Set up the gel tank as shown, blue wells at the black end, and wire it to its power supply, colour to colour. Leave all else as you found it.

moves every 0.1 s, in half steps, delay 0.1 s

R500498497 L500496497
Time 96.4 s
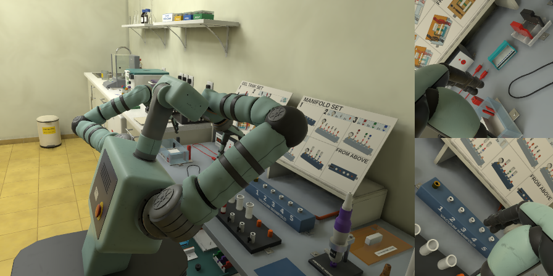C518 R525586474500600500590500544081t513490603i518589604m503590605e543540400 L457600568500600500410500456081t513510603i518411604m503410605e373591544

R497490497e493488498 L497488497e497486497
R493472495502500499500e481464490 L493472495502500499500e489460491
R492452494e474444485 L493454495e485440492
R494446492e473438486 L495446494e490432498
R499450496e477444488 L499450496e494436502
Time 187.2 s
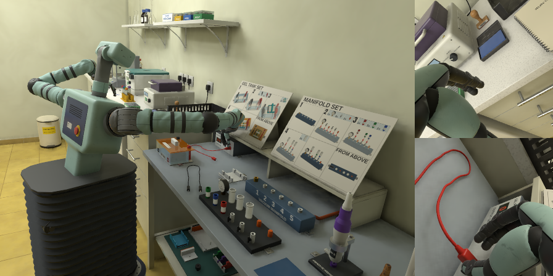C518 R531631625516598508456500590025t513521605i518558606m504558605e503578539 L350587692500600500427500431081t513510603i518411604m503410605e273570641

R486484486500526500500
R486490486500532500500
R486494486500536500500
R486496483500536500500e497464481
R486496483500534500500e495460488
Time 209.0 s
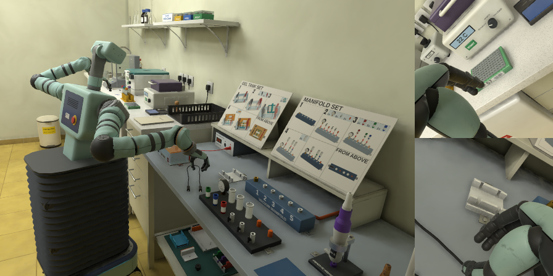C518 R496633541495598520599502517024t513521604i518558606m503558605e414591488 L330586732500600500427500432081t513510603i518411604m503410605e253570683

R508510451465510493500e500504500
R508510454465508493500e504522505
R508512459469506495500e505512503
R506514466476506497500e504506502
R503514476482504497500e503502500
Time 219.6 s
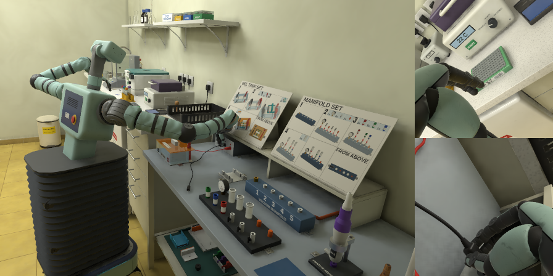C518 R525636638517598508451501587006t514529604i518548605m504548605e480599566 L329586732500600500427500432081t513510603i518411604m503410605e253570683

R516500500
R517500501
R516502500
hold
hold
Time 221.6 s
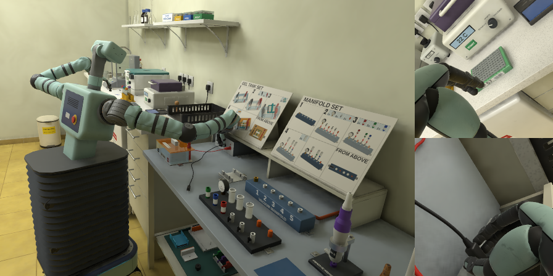C518 R526636638517598508451501587022t513522604i517557605m503557605e480599567 L330586732500600500427500432081t513510603i518411604m503410605e253570683

hold
R497492500
R495486497
R492478494
R491470492500502500500
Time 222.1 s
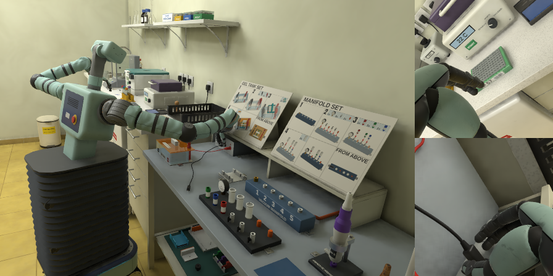C518 R525635638517598508451502587025t513521604i517558605m503558605e480599566 L330586732500600500427500432081t513510603i518411604m503410605e253570683

R487468488500508500500
R483472480500514500500
R479482473501520502500
R476492468501526502500
R473498462500530500500
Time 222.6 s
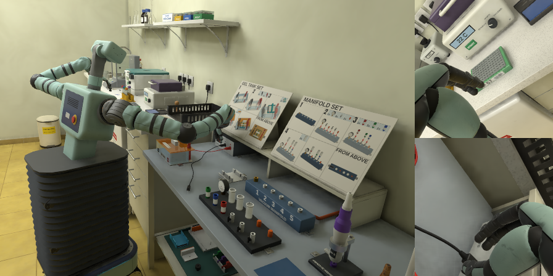C518 R520629633518598505465502594025t513521604i517558605m503558605e479596553 L330586732500600500427500432081t513510603i518411604m503410605e253570683

R472500461501532502500
R472502461501532502500
R473504462500532503500
R475504464500530503500
R476502465500528500500
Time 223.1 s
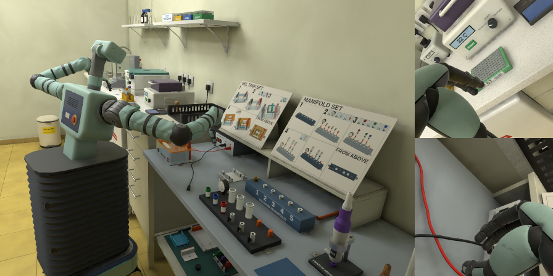C518 R513630622518598500495501600025t513521604i517558605m503558605e474591535 L330586732500600500427500432081t513510603i518411604m503410605e253570683

R478502471500524500500
R483500477501518502500
R490500485501510502500
R495498494
hold
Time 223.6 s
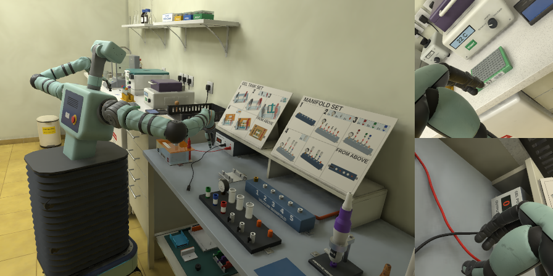C518 R509631617518598498510501600025t513521604i517558605m503558605e472587528 L330586732500600500427500432081t513510603i518411604m503410605e253570683

hold
hold
R499490498 L497492497
R499476498e498478501 L496478495e500486503
R497460497e496462501 L496462495502500499500e497468503
R497446497500500497500e494458502 L495448497e495454504
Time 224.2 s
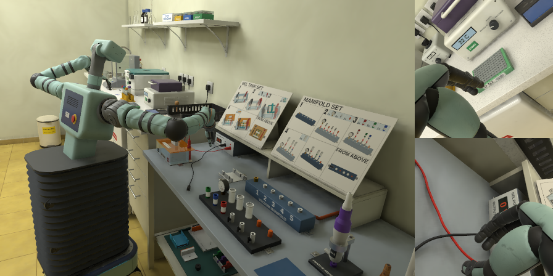C518 R510627617518598498510501600025t513521604i517558605m503558605e472584528 L330583732500600500427500432081t513510603i518411604m503410605e253569683

R496442495e495460504 L495442497e498450507
R499452498e495466504 L499452498e499454508
R500462500e495470507 L503462500e498458507
R500458500e495466507 L503458500e498456507
R500458500e495464507 L500456500e498458507
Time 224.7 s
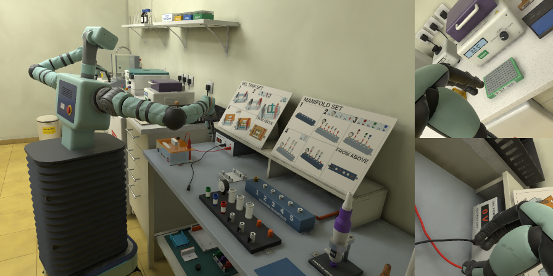C518 R509614617519598498510500600025t513521604i517558605m503558605e470573529 L329570732501600501427501432081t513510603i518411604m503410605e252556684

R499464498500500500500e495468507 L499462498500500500500e500460506
R499480498e495476507 L500476500e500468506
R500494500498500501500 Le502488506
L500498500500500500500
hold
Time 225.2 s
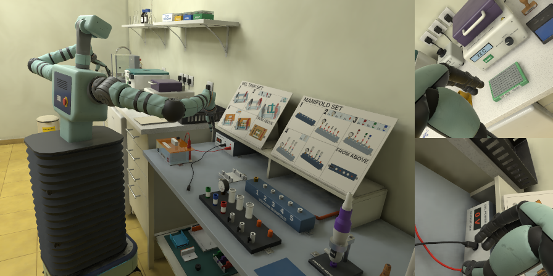C518 R509609617518598497509501600025t513521604i517558605m503558605e469566531 L330564732500600500427500432081t513510603i518411604m503410605e252548685

hold
hold
B500499498
B499492488
L500496497 B497481472
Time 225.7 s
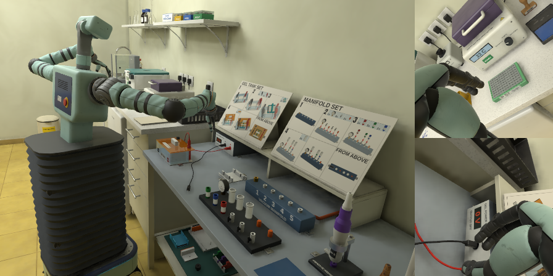C518 R510608616518598497510501599025t513521604i517558605m503558605e469566530 L331564732501600500427500432081t513510603i518411604m503410605e252548686

B496470455
B494463445
L508490488501500502500 B494460441
R498496494 L498494494 B494463445
B495470456
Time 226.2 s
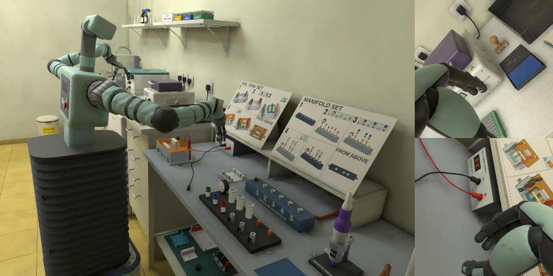C518 R523609564516598494530501595025t513521604i517558605m503558605e463565488 L371563714500600500414500449081t513510603i518411604m503410605e284548686

B498482473
hold
hold
hold
hold
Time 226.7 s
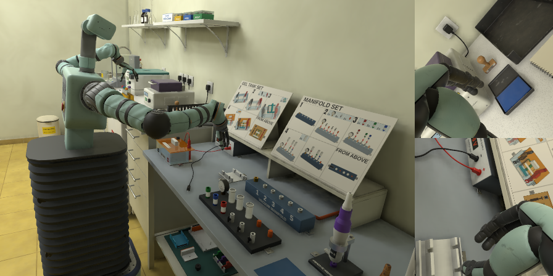C518 R522608554517598492535501594025t513521604i517558605m503558605e461566479 L379564711500600500412500453081t513510603i518411604m503410605e291548685

hold
hold
hold
hold
hold
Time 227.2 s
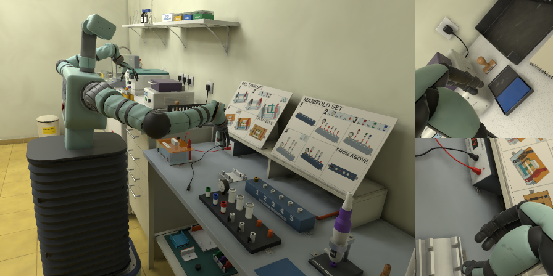C518 R523608553517598493535501594025t513521604i517558605m503558605e461566479 L379564710500600500412500453081t513510603i518411604m503410605e291548685

hold
R491502492500506500500t500502500
R484510485500514500500t500506499i500497500m500498500
R476516478500522500500t500501500i500499500m500499500
R468520475500528500500t500505499i500497500m500498500
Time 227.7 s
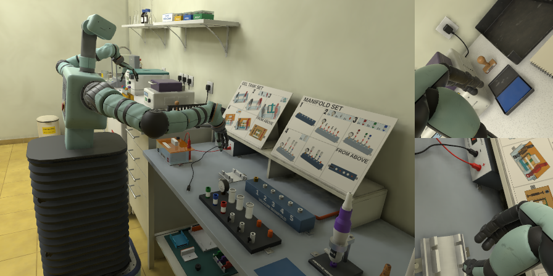C518 R520611550516598491544502590020t513524604i517556605m503557605e458564476 L379564710500600500412500453081t513510603i518411604m503410605e291548685

R463524471502532499500t500498500i501500500m500499500
R460528468502536499500
R459528467501536502500i500501500
R459528467501536502500m500501500
R460528468500538500500
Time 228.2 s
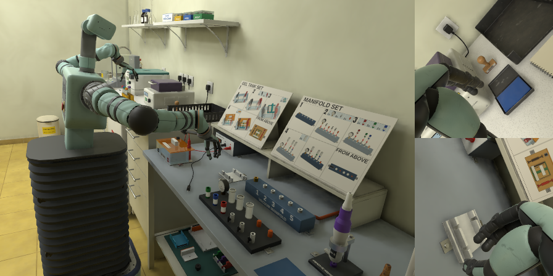C518 R509619542512598487571500570021t513522604i518557605m503556605e451559469 L379564710500600500412500453081t513510603i518411604m503410605e291548686

R460528468500538500500
R459528467500536500500
R460528466500536500500
R462528467500536500500
R460528468501538502500
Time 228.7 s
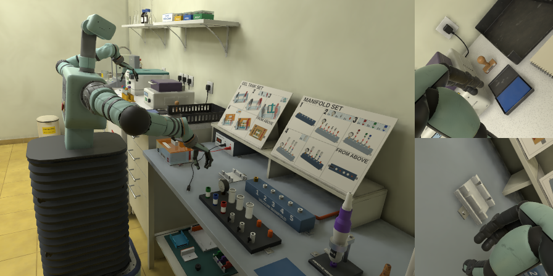C518 R498627533508598484591500541022t513522604i518557605m503557605e446560465 L379564710500600500412500453081t513510603i518411604m503410605e291548686

R460530468501538502500
R462530467500536500500
R465528472498530501500
R473526478498524501500
R481522484499516498500
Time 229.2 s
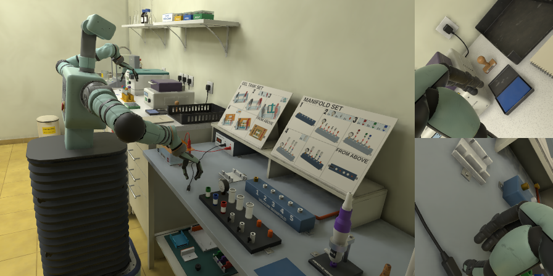C518 R489635526502599483599500514022t513522604i518557605m503557605e444565463 L379564710500600500412500453081t513510603i518411604m503410605e291548686

R487518490500510500500
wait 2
R499498498
hold
R499496498500502500500
R500496500500508500500
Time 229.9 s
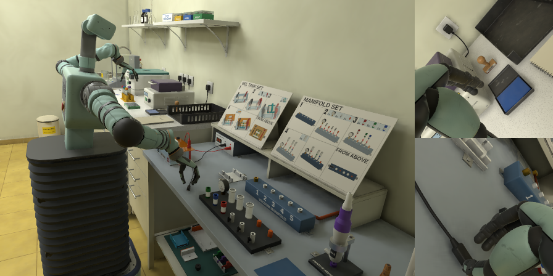C518 R487639524501598483600500507022t513522604i518557605m503557605e443569463 L379564710500600500412500453081t513510603i518411604m503410605e291548686

R500498503500514500500
R500502503500516500500
R501508502500516500500
R501514502499510498500
R500518500
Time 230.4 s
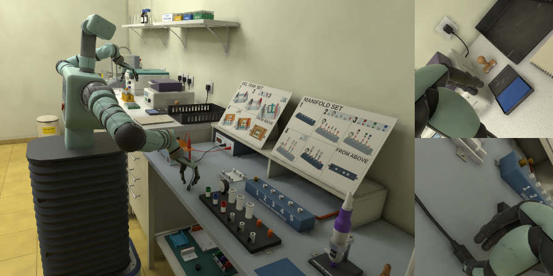C518 R487640525498599483600501495022t513522604i518557605m503557605e443574465 L379564710500600500412500453081t513510603i518411604m503410605e291548686

R497516500
R497512497
R499506498
hold
hold
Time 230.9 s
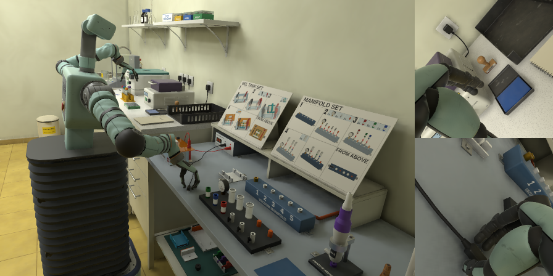C518 R487645525499598482600500494022t513522604i518557605m503557605e443578466 L379564710500600500412500453081t513510603i518411604m503410605e291548686

hold
Rt500504500i500496500m500495500
hold
Ri500496500m500495500
Rt500503500i500495500m500495500
Rt500503500m500495500
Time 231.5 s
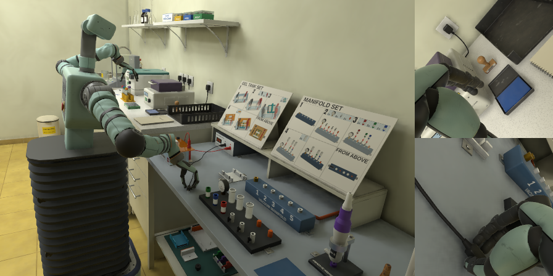C518 R487644525499598482600500494013t513526604i518552605m503551605e443578466 L379564710500600500412500453081t513510603i518411604m503410605e291548686

Ri500495500m500495500
Rt500499500i500498500m500499500
Rt500505499i500496499m500499499
Rt501512496i500493497m500497498
Rt501517494i499491496m500495497
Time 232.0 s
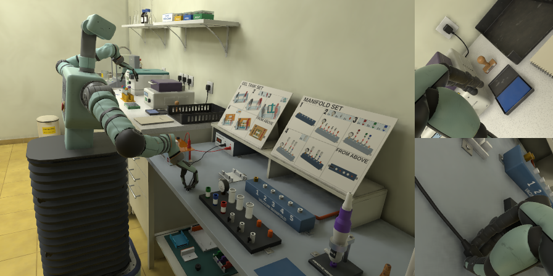C518 R487644525499598482600500494009t513527604i518549605m503549605e443578466 L379564710500600500412500453081t513510603i518411604m503410605e291548686

R499494498
R499484498503500500500i499490496m501494498
R501474507506498500500
R504468520507494502500t501514495
R507462536513488502500
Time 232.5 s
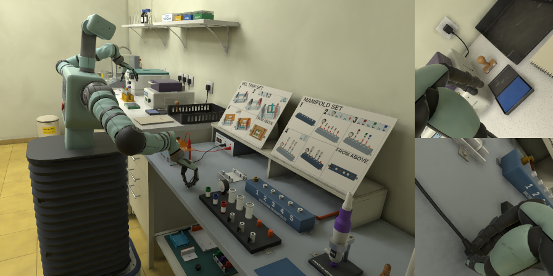C518 R488641527499599485600500495008t513528604i517549605m504549605e443576465 L379564710500600500412500453081t513510603i518411604m503410605e291548686

R512456551520484502500
R515456564524480503500
R518456571527478504500
R519456575529476504500
R518456577529476504500
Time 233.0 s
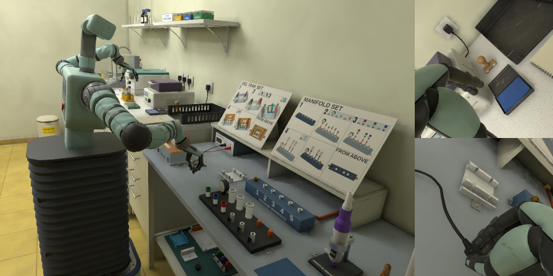C518 R492629546496600507599503515008t513528604i517549605m504549605e448574468 L379564710500600500412500453081t513510603i518411604m503410605e291548686

R518456577529476504500
R517458575529476507500
R514462575528476508500
R513464573529476509500
R510466573527478514500
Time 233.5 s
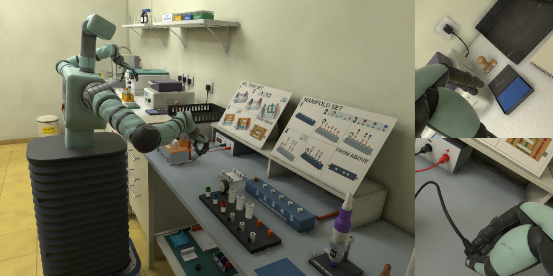C518 R497618568485594531592502538008t513528604i517549605m504549605e455578476 L379564710500600500412500453081t513510603i518411604m503410605e291548686

R507468573526478515500
R507470573526476515500
R506470571526476515500
R506470571526476515500
R506472571524476516500
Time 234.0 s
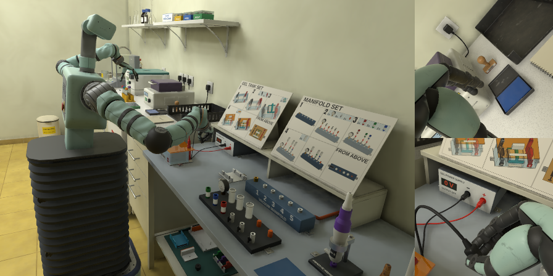C518 R498610589463581545581504559008t513528604i517549605m504549605e463583489 L379564710500600500412500453081t513510603i518411604m503410605e291548685

R504472573524476516500
R501474572524478516500
R492480567523478517500
R479486562523478517500
R466496555521478519500
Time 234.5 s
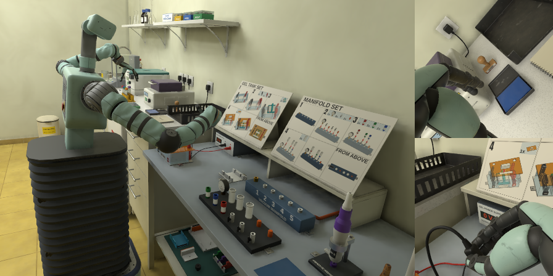C518 R497604607442564550567502574008t513528604i517549605m504549605e467589505 L379564711500600500412500453081t513510603i518411604m503410605e291548685

R452506551519476523500
R444510548518476524500
R440514546517478523500
R437516546514478522500
R435516547512476524500
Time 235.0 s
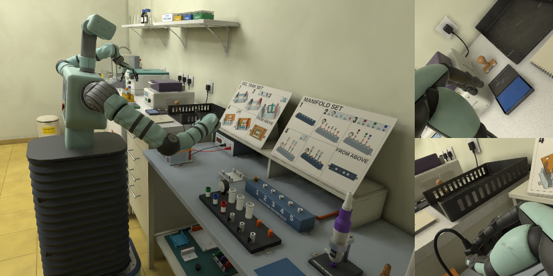C518 R483607622420541544548500588008t513528604i517549605m504549605e465598521 L379564711500600500412500453081t513510603i518411604m503410605e291548685

R438518545511478525500
R446522538508480522500
R457524529507484518500
R467526520505488512500
R479526510504494507500
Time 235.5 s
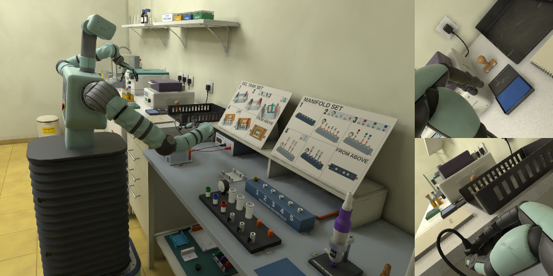C518 R467613633406519529530500595008t513528604i517549605m504549605e459605538 L379564711500600500412500453081t513510603i518411604m503410605e291548685

R491520502
R497514500500500500500
hold
Rm500493497
hold
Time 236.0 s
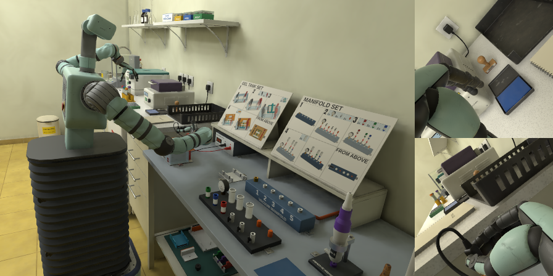C518 R466617634406518528529500596008t513528604i517549605m504549605e458606540 L379564711500600500412500453081t513510603i518411604m503410605e291548685

hold
hold
hold
R500498494
hold
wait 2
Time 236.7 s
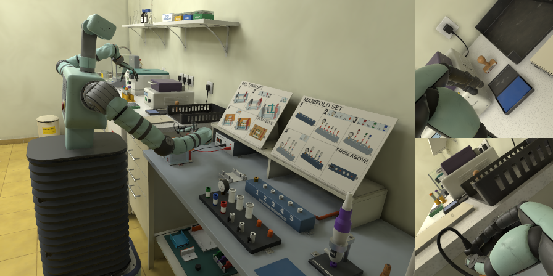C518 R466617633406518529529500596008t513528604i517549605m504548605e458606540 L379564711500600500412500453081t513510603i518411604m503410605e291548685

R500496497502500499500
R499498498507500496500
R499502498510500497500
R497506497
R497506497
R499508498502500499500
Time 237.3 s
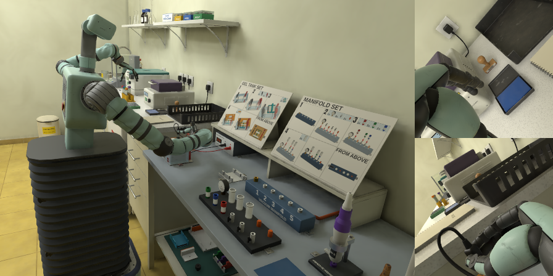C518 R466619633406518529529495596008t513528604i517549605m504548605e457607540 L379564711500600500412500453081t513510603i518411604m503410605e291548685

R499508498
R499504498
R499502496
hold
hold
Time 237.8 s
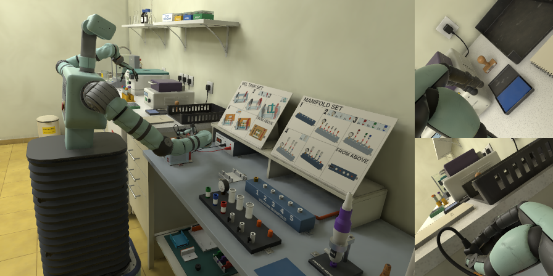C518 R466620633406519530529494596008t513528604i517549605m504548605e456607541 L379564711500600500412500453081t513510603i518411604m503410605e291548685

hold
Rt502524490i500484493m500490494
Rt504535481i499477488m500486492
Rt504535480
Rt504536479
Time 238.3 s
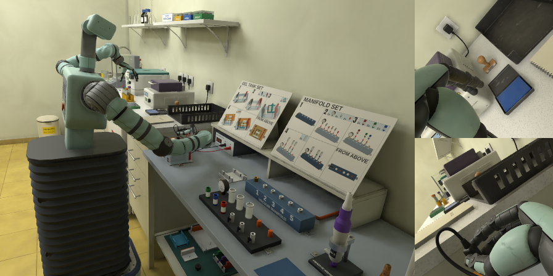C518 R466620633406519530529494596006t513529604i519548605m500547604e456607541 L379564711500600500412500453081t513510603i518411604m503410605e291548685

R499502496i497477488
R499506496i498476487
R498508494
R498508494
R498510494
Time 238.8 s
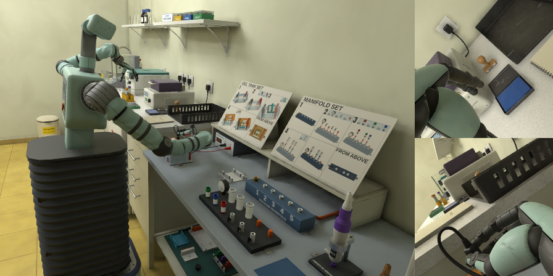C518 R466621633406518530529493595006t514529604i518548605m500548605e456608541 L379564711500600500412500453081t513510603i518411604m503410605e291548685

R496512493
R496514493
R496514493
hold
Rt503534480m504485492
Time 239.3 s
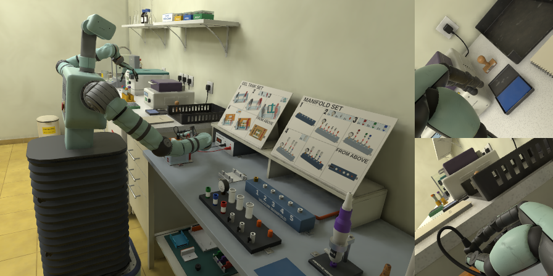C518 R466623633406518530529493595006t514530603i518549605m500548605e455608542 L379564711500600500412500453081t513510603i518411604m503410605e291548685

hold
hold
R498498494
R499490496
R499490496
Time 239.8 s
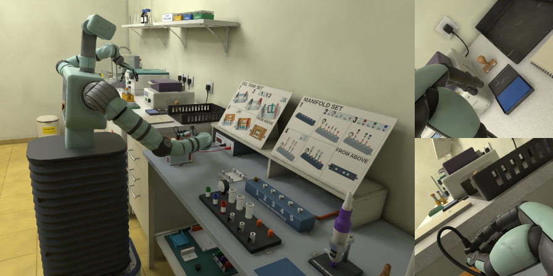C518 R466622633406519530529494595006t513530603i518549605m502549605e456608541 L379564711500600500412500453081t513510603i518411604m503410605e291548685

hold
R499492496
hold
R497496497
hold
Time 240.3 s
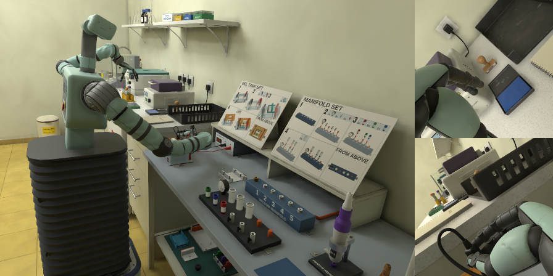C518 R466622633406519530529494596006t512530603i518549605m502549605e456608541 L379564711500600500412500453081t513510603i518411604m503410605e291548685

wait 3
Rt504534481m503484491
hold
hold
Rt504534482i498476487m504484491
Rt502517493i499488495m503492496
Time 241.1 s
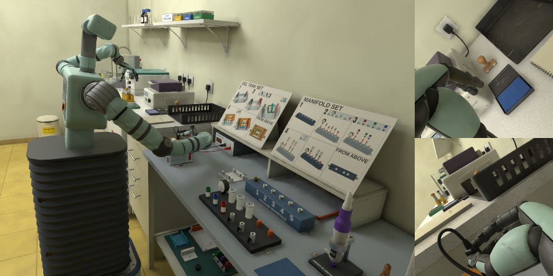C518 R466622633406519530529494596006t512529604i518548605m501548605e456608541 L379564711500600500412500453081t513510603i518411604m503410605e291548685

Rt500500499i500501500m499500500
Rt500499500m498501500
Rt500499500i500502500m499501500
Rt500499500i500502500m499502500
Rt500497500i500503500m499503500
